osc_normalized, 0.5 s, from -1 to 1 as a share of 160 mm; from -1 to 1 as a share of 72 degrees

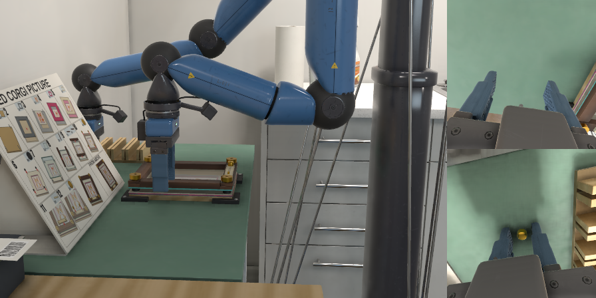R 626 -148 13, 0 0 -100, 0 -100 0, 30. L 369 239 92, 0 0 -100, 0 -100 0, 70. Base. Camera 176 1348 418, 7 -97 -23, -100 -7 0

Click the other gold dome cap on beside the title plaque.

[0.000, 0.000, 0.000, -0.004, 0.000, 0.000, 0.86, 0.000, 0.000, 0.000, 0.000, 0.000, 0.000, -0.49, 0.000, 0.000, 0.000]
